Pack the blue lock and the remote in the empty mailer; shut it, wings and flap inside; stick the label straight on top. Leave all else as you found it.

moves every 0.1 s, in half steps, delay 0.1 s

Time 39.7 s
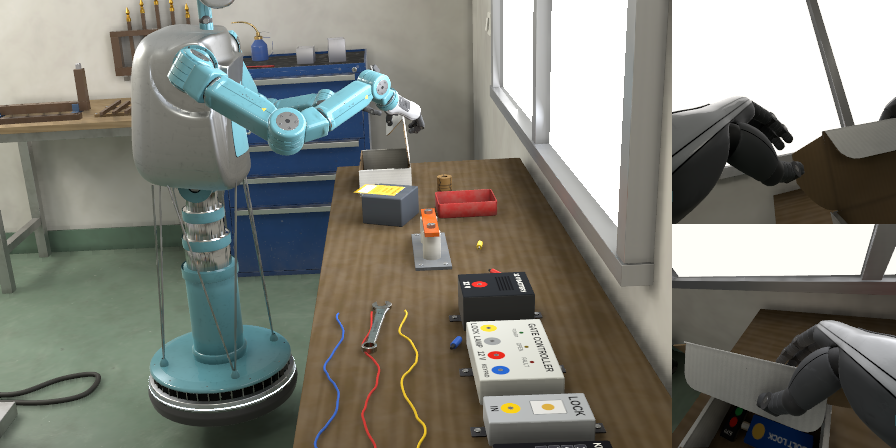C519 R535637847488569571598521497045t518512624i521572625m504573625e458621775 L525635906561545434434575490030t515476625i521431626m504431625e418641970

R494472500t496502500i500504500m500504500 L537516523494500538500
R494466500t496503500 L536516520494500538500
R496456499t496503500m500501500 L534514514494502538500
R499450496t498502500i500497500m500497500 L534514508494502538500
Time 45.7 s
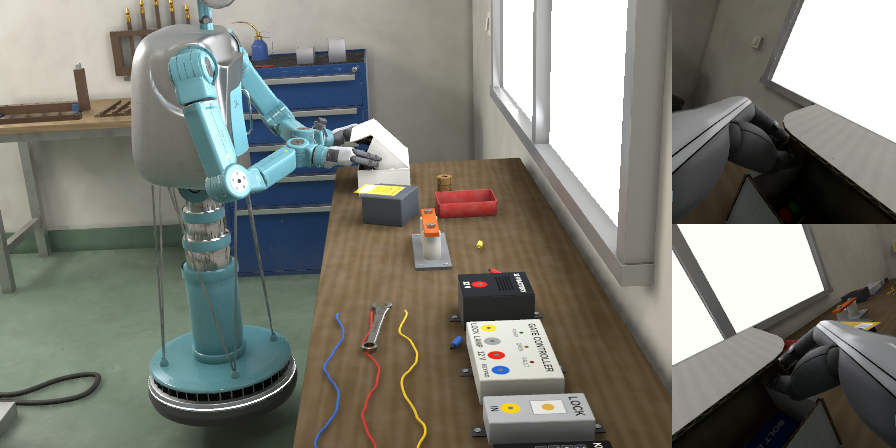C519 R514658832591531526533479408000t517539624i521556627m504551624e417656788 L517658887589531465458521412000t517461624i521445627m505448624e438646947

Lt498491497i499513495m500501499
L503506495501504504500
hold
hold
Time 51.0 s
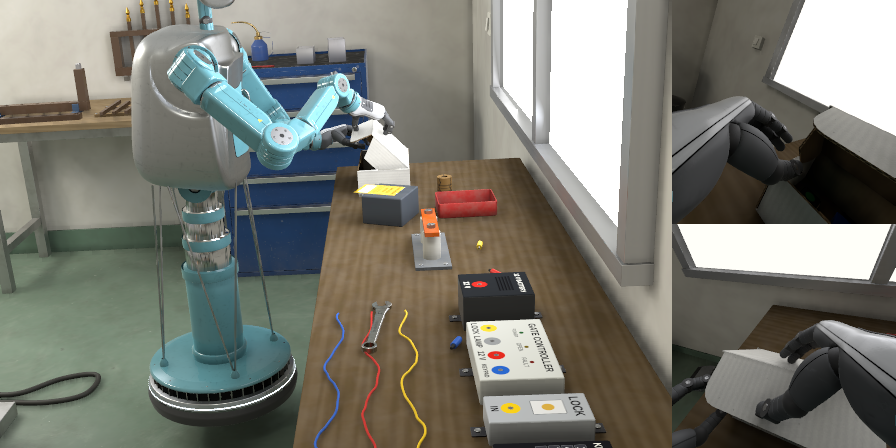C519 R513641862497576565599509494069t515504624i521588625m505589625e452630775 L506658889587533463455521413028t515474624i521431625m504432625e434647952

L490472533492510515500i500491500
Rm499497501 L510464537490514522500
L525460536488514527500
L537458530486516528500
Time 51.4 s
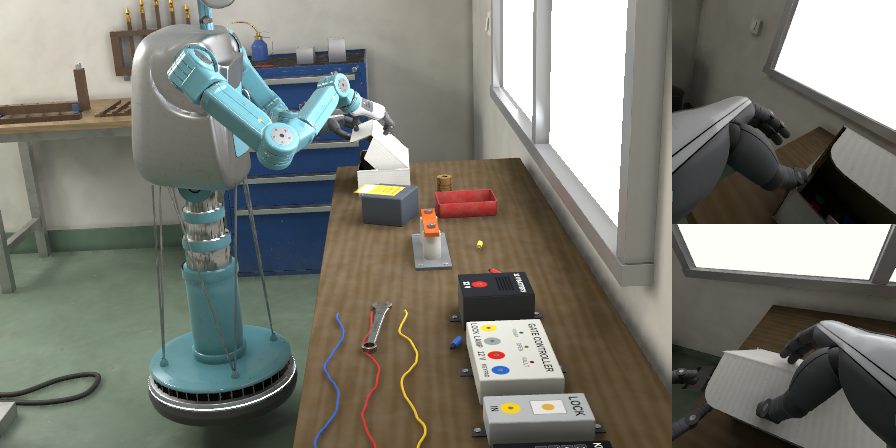C519 R513641862497576565599509494068t515505624i521588625m504589625e452630775 L505652896579541454447508416049t515485624i521421625m504421625e432641963

L545462521485518530500e530438547
Rm499498500 L551468513485518530500e535440535
Rt501500500 L556474503485518530500e537448522
L559480495485518532500
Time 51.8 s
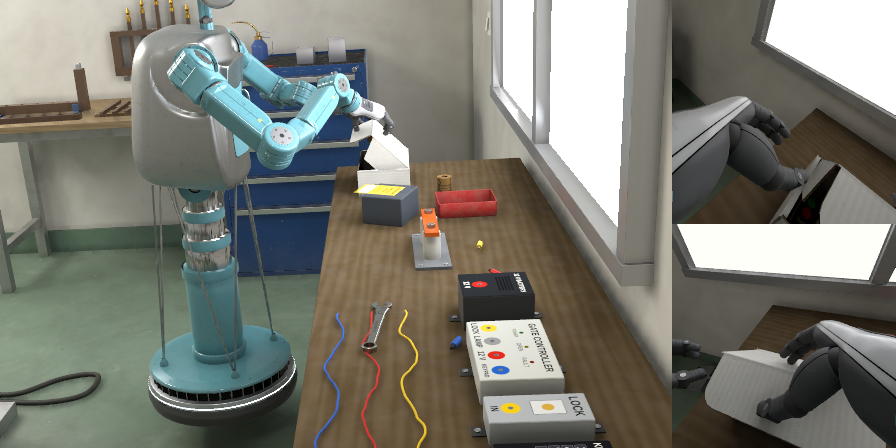C519 R513641862497576565599509494068t515505624i521588625m504588626e452630775 L514645899562551440437487424049t515485624i521421625m504421625e438629973

L563486487485518532500
L563494479485518530500
L563500473485518530500
Rm499498499 L563506467485518532500
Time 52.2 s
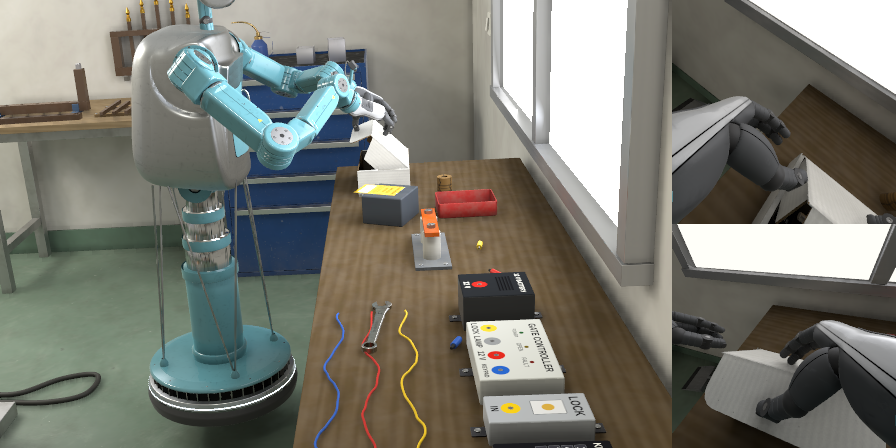C519 R513641862497576565599509494068t516505624i521588625m504588626e452630775 L527642896541555427433464435049t515485624i521421625m504421625e447622972

L561514461485518532500
L554522455485518530500
Rt499500500m499499500 L549530450485516530500
L542538448487516530500
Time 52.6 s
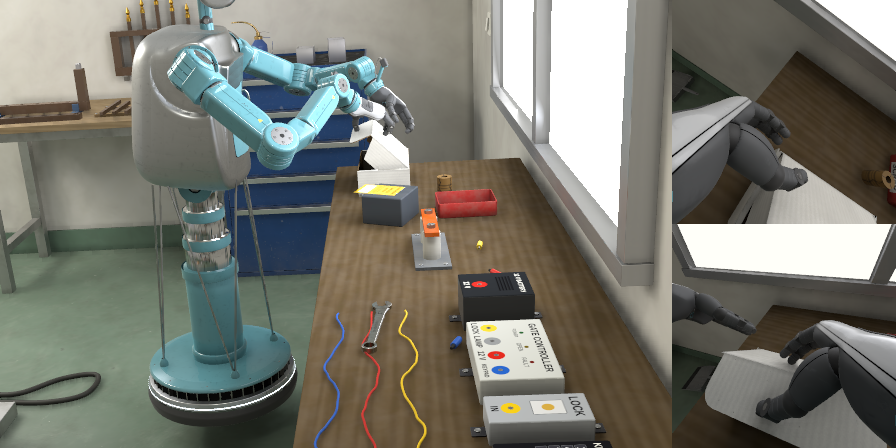C519 R513642862497576565599509494068t516505624i521588625m504588625e452630775 L539646886517553417436441450049t515485624i521421625m504421625e458619962

L536544448487516530500
L525548449488516527500
Rm500498500 L517546454489512523500
L503542465491508518500
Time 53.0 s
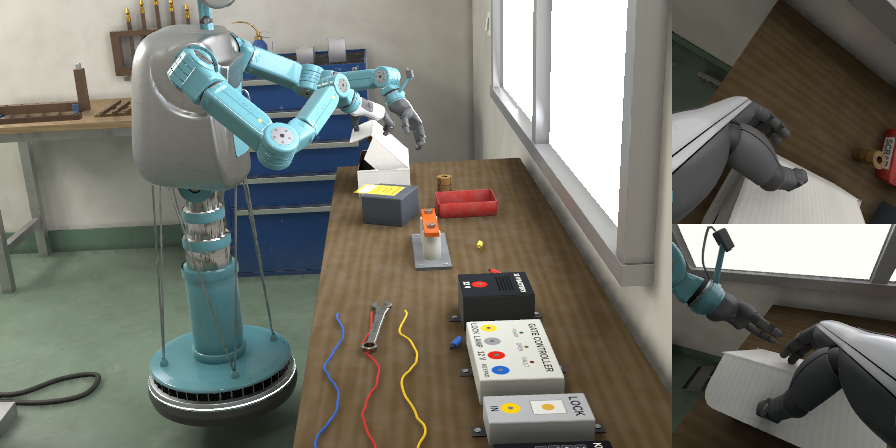C519 R513642862497576565599509494068t515505624i521588625m504589625e452630775 L545655874495545411445424464049t515485624i521421625m504421625e467618945

L491532480495506510500
L482522491499504504500
L480514498501500502500
Rm499498501 L484508501
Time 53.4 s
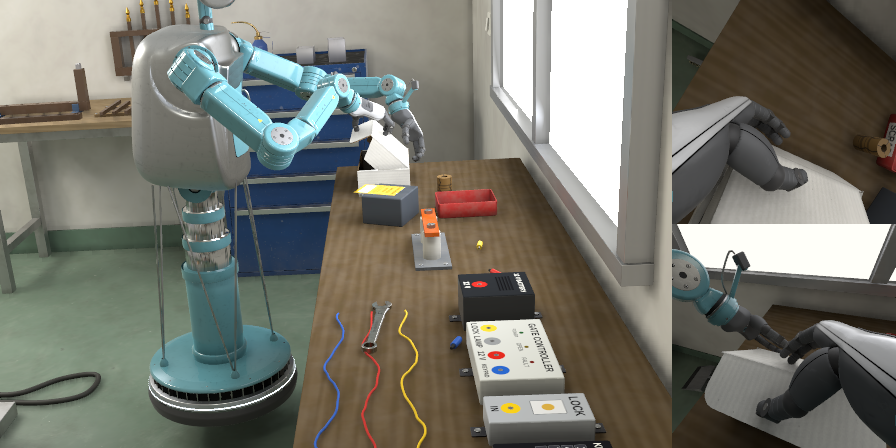C519 R513642862497576565599509494068t515505624i521588625m504589625e452630775 L542660870488542410450419469049t515485624i521421625m504421625e469619937

hold
hold
hold
hold
R498506501499500492500t500504500i500497500m500499500 L500500500
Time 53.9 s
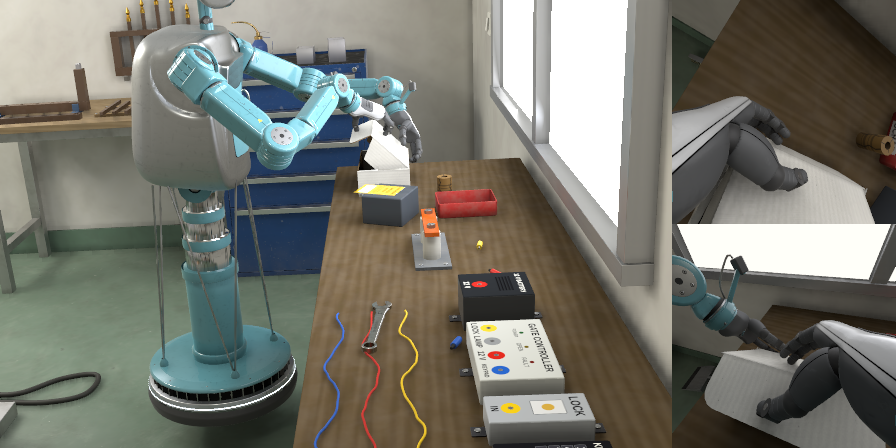C519 R513642862497576565599509494068t515505624i521588625m504588626e452630775 L541661870489542410450419469049t515485624i521421625m504421625e468621939

R497510499499500484500t500507500i500496500m500497499 L499500498
R497512497498500475500t500508500i500496500e479514486 L499500496500502500500
R497514497498500467500e472520484
R497514497499502465500e465528489
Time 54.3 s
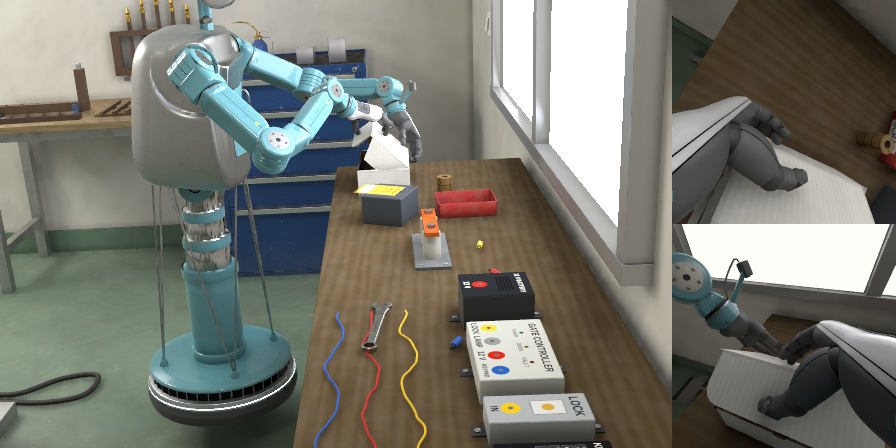C519 R513643862508577564600495494060t516510624i521584625m504587625e449632773 L540661870488542410450419469049t515485624i521421625m504421625e468621939

R497516499499502465500t499506500i500496500m500496500
R497516499496500463500m500495500
R497518499496500463500t498504500i500496500m500495500
R496520499498500463500t498504500i500496500m500495500
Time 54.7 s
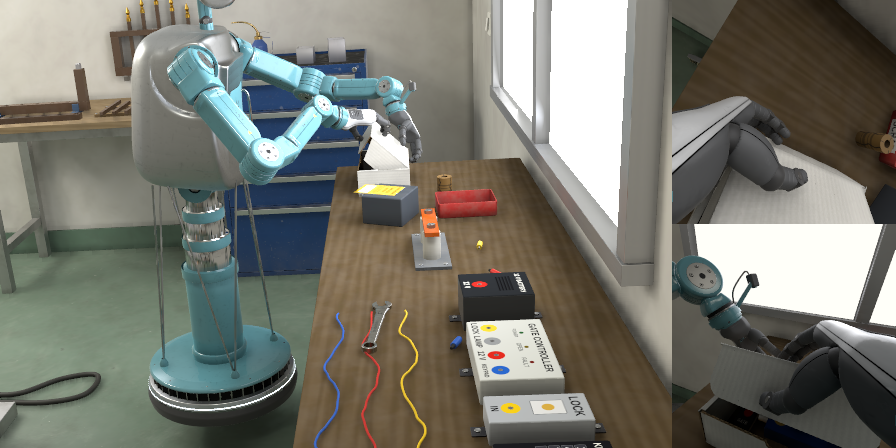C519 R513646862528573563595469494051t517515624i521580625m504583625e442638772 L540661870488542410450419469049t515485624i521421625m504421625e468621939

R496520499498500463500t498504500i500496500m500495500
R494522500498502463500t498504500i500496500
R492524501497502465500t498505500i500497500m500496500
R492526501499500471500t497505499i500497499m500495499
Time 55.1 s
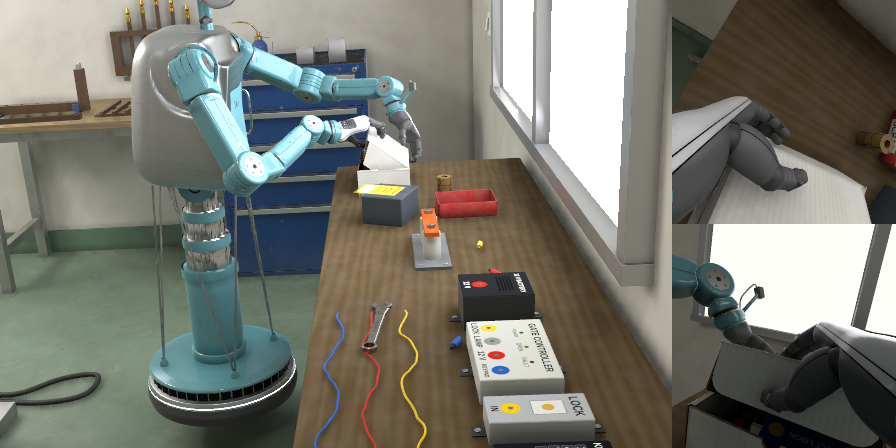C519 R512650862546564562583445495044t517519624i521576625m504579625e431646774 L540661870488542410450419469049t515485624i521421625m504421625e468621939

R492524501498500475500t498503500i500498500m500497500e452526520
R491522499498500482500t499500500i500499500m500499500
R492520501t501499500i500501500m500501500
R494518500501500502500t500498500i500501500m500501500
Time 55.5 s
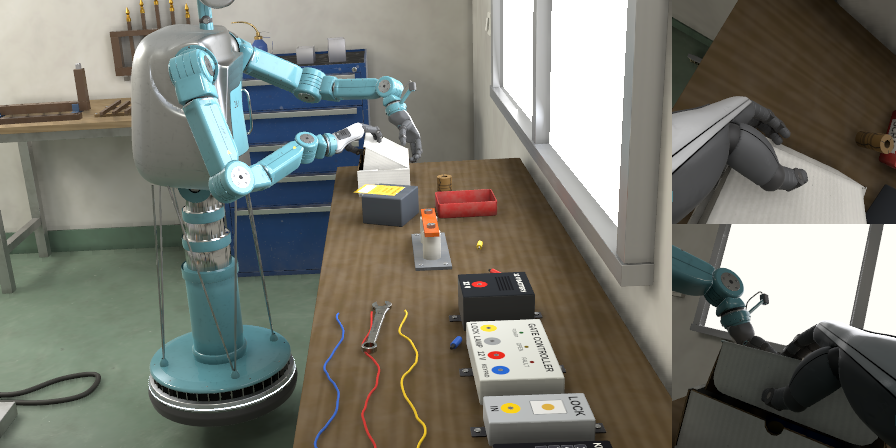C519 R510654862555557561574433496043t517520624i521576625m504579625e420652777 L540661870488542410450419469049t515485624i521421625m504421625e468621939

R494514500501500510500t500501500i500499500m500499500
R496510501501502521500t499500500i500499500m500499500
R496508501501502529500t500497500i500503500m500502500
R496504501501500535500t500496500i500505500m500503500
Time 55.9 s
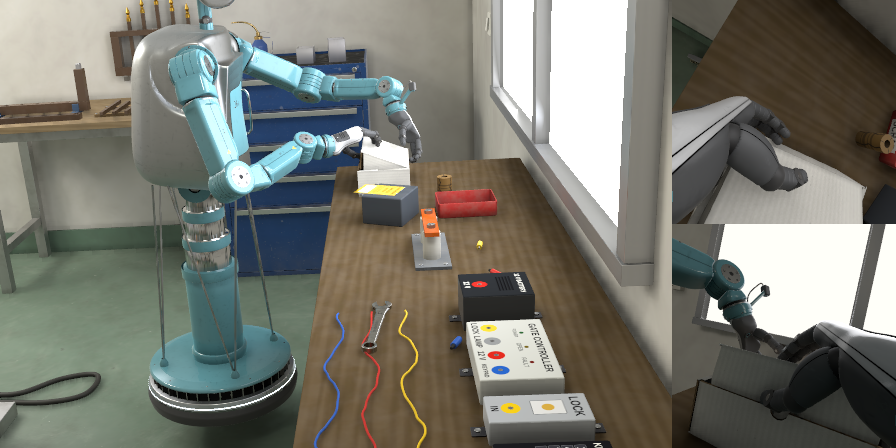C519 R508656862550561561580441495047t517517625i521577625m505582625e421651777 L540661870488542410450419469049t515485624i521421625m504421625e468621939

R494504502502498537500
R494504502502500539500t500498500i500502500m499500500
R496504501502500539500e544472487
R496506501502500539500m499497499
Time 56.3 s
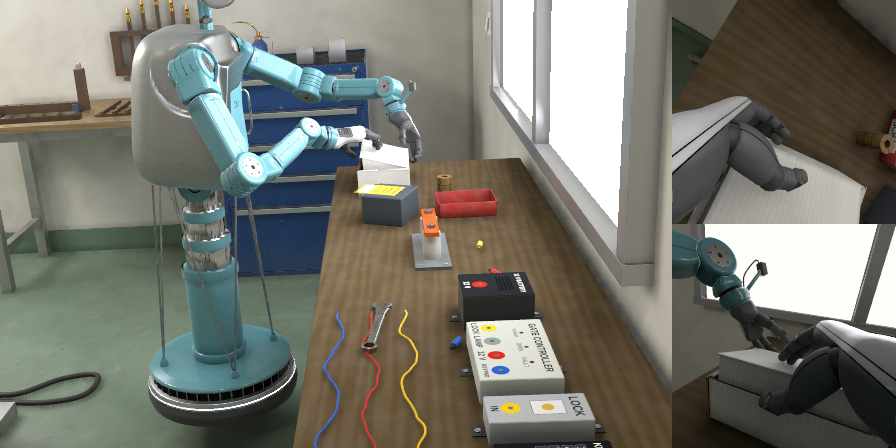C519 R507657862531572562593465494056t517514625i521581625m505588625e429646773 L540661870488542410450419469049t515485624i521421625m504421625e468621939

R498506501502500537500m499496499
R496510501502498531500m499494499
R496512501501498523500m499494500
R498514501501500515500m499494500
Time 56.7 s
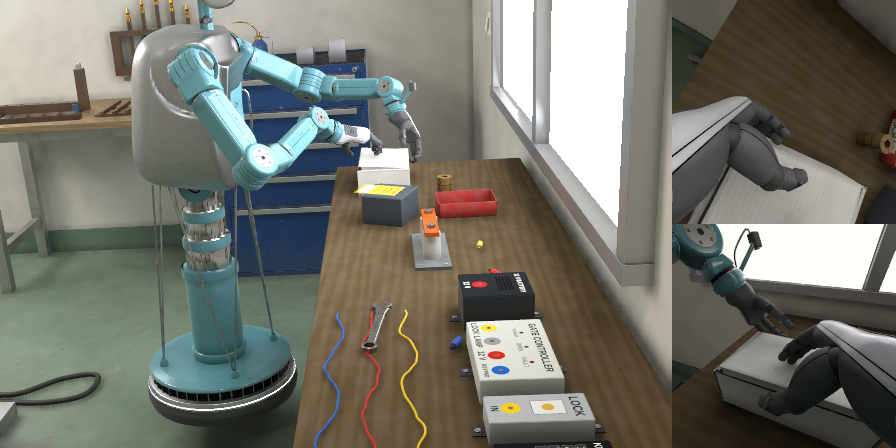C519 R505659862513576564599488494055t517514625i521581625m505587625e437641772 L541661870488542410450419469049t515485624i521421625m504421625e468621939

R498512501m499495500 L504500499
R498504501 L510496499
R498496501501500502500t498502500i500497500m500496501 L516490499t500495500i500503500m500502500
R499484498500502500500t498508500i500492500m500492501 L520482504503502495500t500490500i500508500m500508500
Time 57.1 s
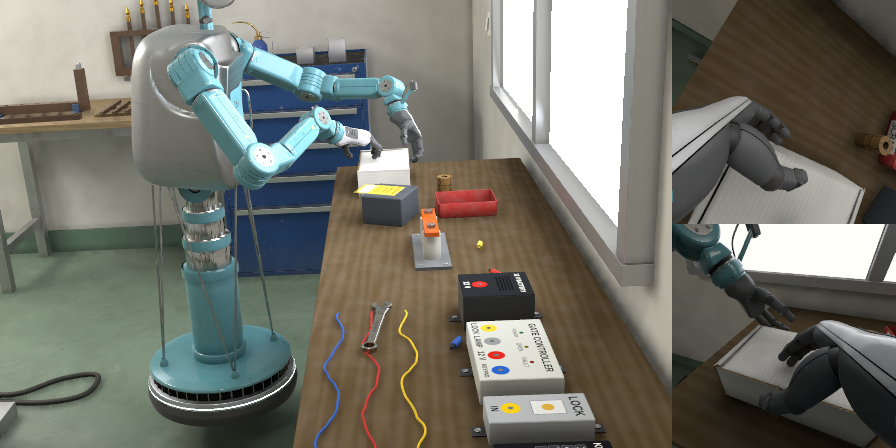C519 R505660862510577564600492494054t517514625i521581625m504583625e438641772 L542661870488542410450419469049t515485624i521421625m504421625e468620938

R499472496499502496500t499511500i500488500m500488500 L516474511507504489500t500487500i500512500m500512500e509480508
R497464491494506489500t500510500i500489500m500488500 L505466522511506482500t500488500i500512500m500512500e501484534
R496464482488510483500t501507498i500494499m500497499 L492462532515508476500t500497500i500505500m500505500
R493468473484514478500t500500499i500498500m500499500e492500490 L480462542518510471500t501492498i500506499m500503499
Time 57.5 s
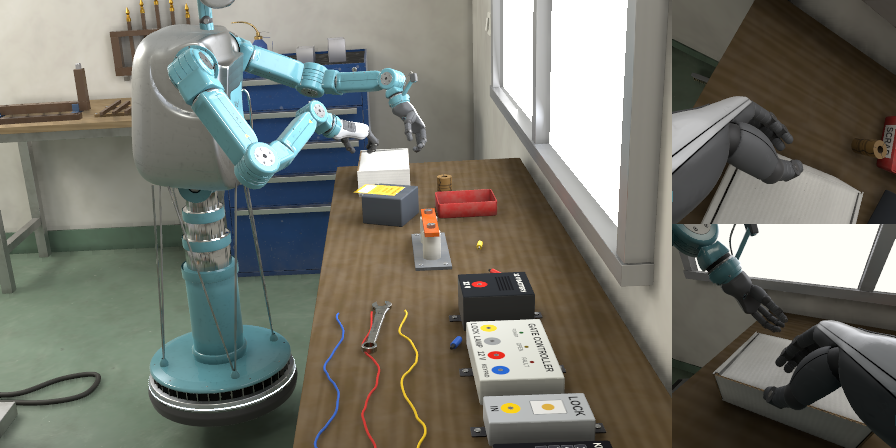C519 R504655861516578561599487491030t515524625i521569625m504570625e438640772 L544655873490548413441427466023t515472625i521434625m504433625e470617940

R490470463483516474500t500502500i500498500m500499500 L470464550517510469500t500499500i500502500m500502500
R489472453482516472500t501514497i500489498m500493499 L463470554517510469500t500497499i500503499m500501500
R486476446482516472500t500499501i500499500m500498500 L458474556520512470500t501485495i499510497m500506498
R486480437482518472500t500503500i500499500m500498500 L452478560520512470500t500499500i500502500m500503500
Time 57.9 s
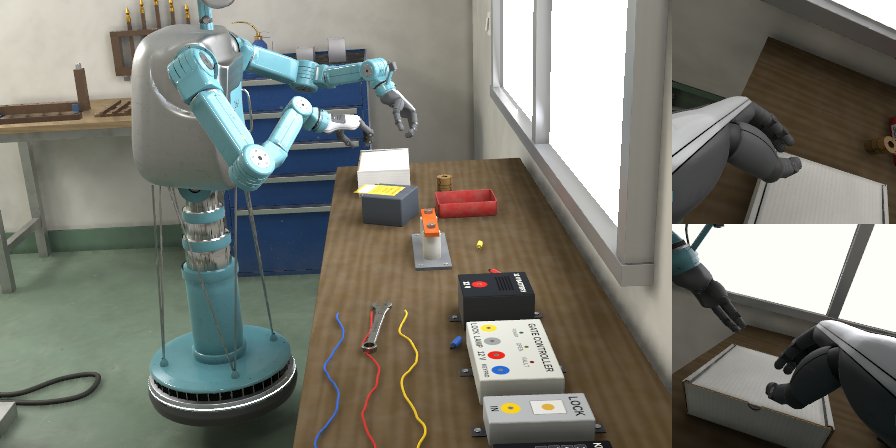C519 R503648851537580548593467483017t516532623i521562624m504567625e435641769 L538648885497562421423448462017t516468624i521437625m504435625e464616956

R484484434482518470500t499494502i500506501m500501501e463500466 L449482563517512469500t501492498i500505499m500503499
R485488429482518470500e460494461 L447482564517512469500t499508503i500496502m500499501
R484490425482518472500e455492458 L445484563520512470500t500497500i500502500m500501500
R482492422480518473500e450488458 L447484562518512471500t501487495i500509497m500505498
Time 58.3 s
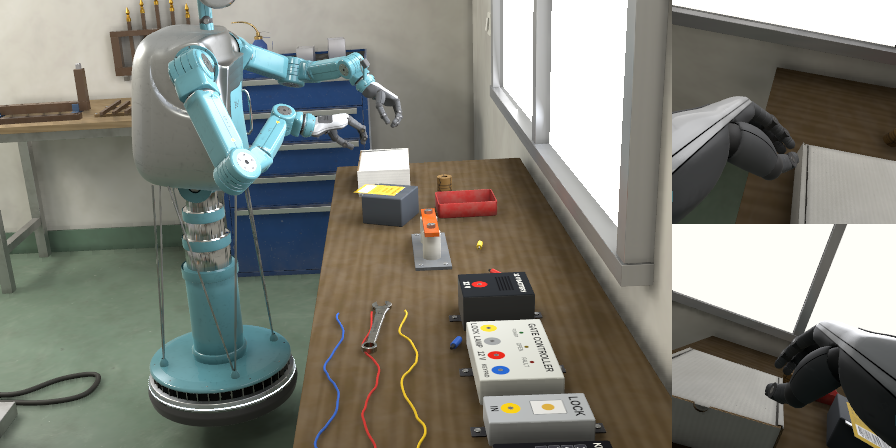C519 R501644836560574531580445477025t515527625i521567625m504568626e427641761 L527644899506572431411473464009t516464623i521441625m504438624e452614972

R484494419480518471500e449484456 L452484558518510471500t499504501i500498501m500500501
R486494418482518470500e449478456 L461486549515508476500
R486494418482518472500e453476459 L470488537511508482500t499511503
R485494416480518471500e456474462 L482492523507506489500
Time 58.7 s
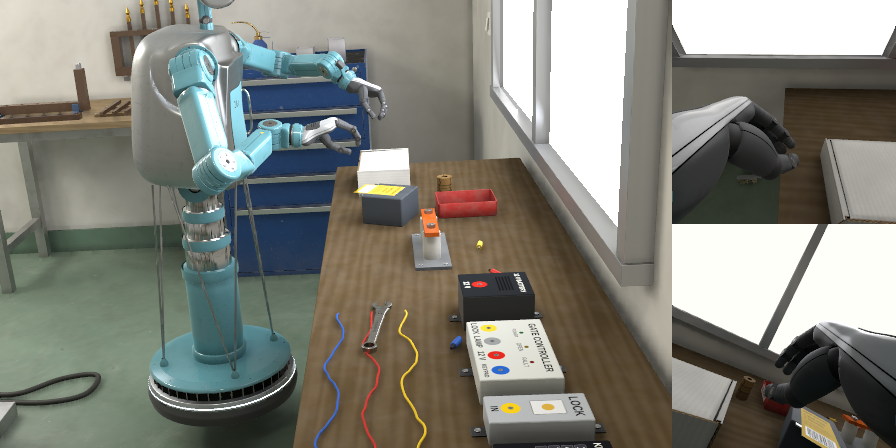C519 R498642817577563512563426476026t515527625i521567625m504568626e416637751 L518641911517578440405496468011t515465624i521440625m504439625e438608985

R484496419480518471500e461472465 L493496511503502495500
R487494422482518472500 L499500503
R489494428483516474500 L500500500500500500500
R488494439486514477500
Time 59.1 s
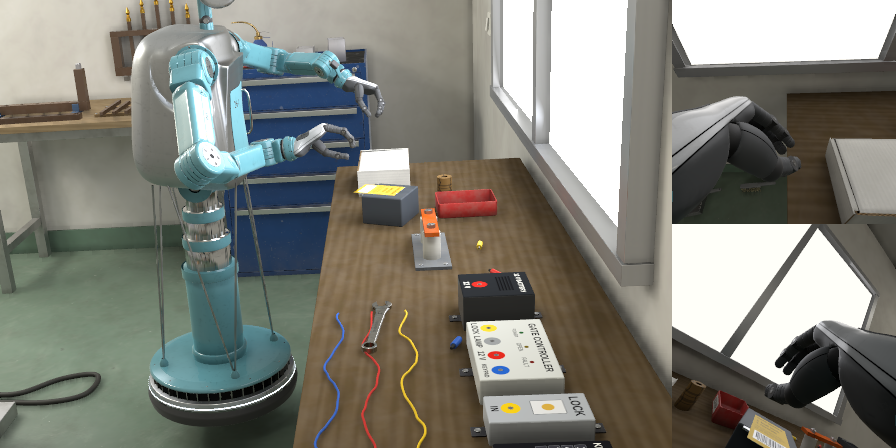C519 R495640799589545494544412481026t515527625i521567625m504568626e408631744 L516640913519579441405500470014t515468624i521439626m504439625e434606988

R491494453487512481500
R496496470492508488500
R499498485496504493500
R500498494
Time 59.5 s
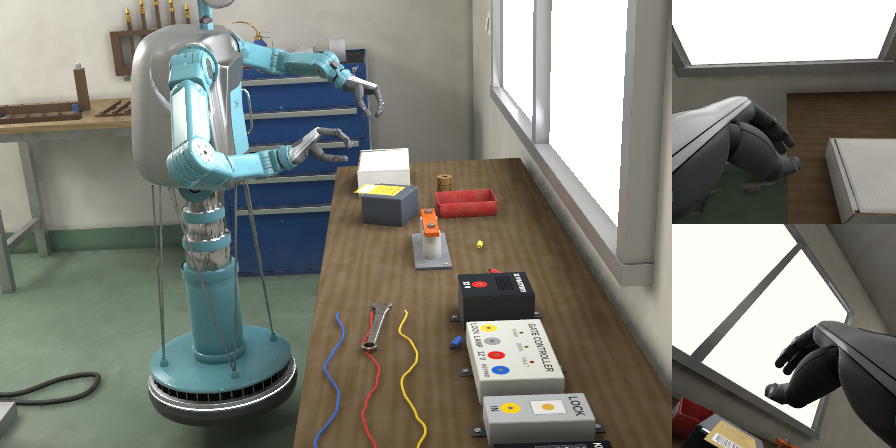C519 R494639790593534485531406485026t515527625i521567625m504568626e404628741 L516640913519579441405500470015t515468624i521439626m504439625e434606988

R499500498500502500500
hold
hold
R500518500
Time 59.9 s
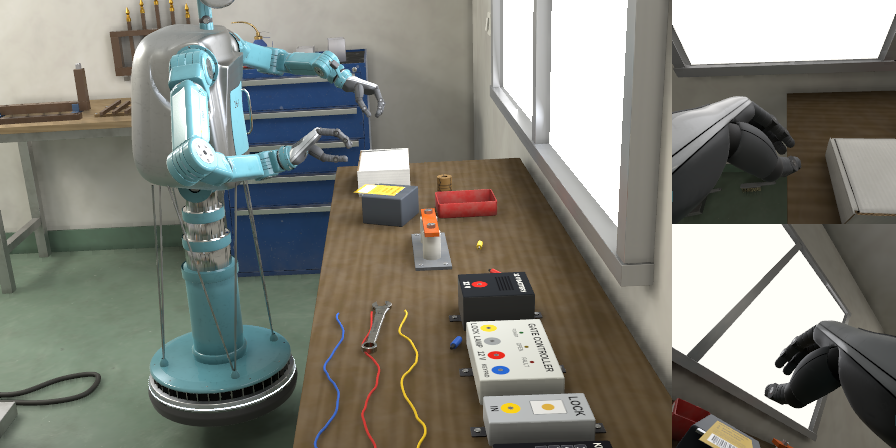C519 R494639790593533484531406485026t515527625i521567625m504568626e404628741 L516640913519579441405500470015t515468624i521439626m504439625e434606988

R500538500
R500556500
R501568502e502524518
R504572499
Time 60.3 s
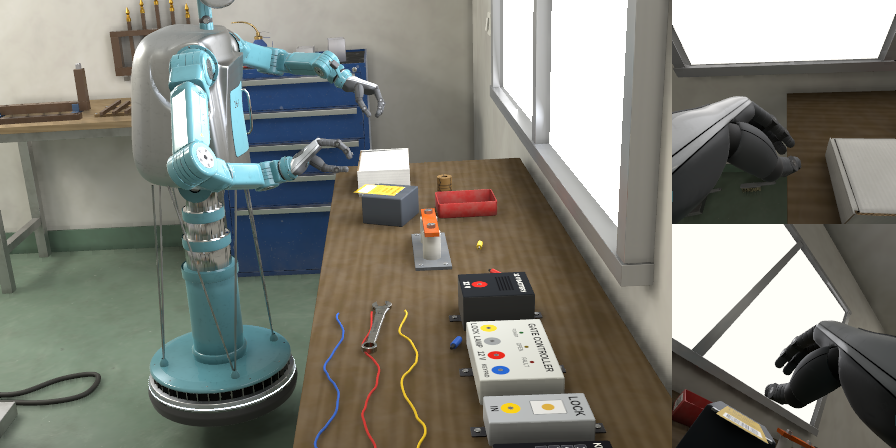C519 R494648790593533484531406485026t515527625i521567625m504568626e403631743 L516640913519579441405500470015t515468624i521439626m504439625e434606988

R509564497
R517550494
R527534491
R530520490
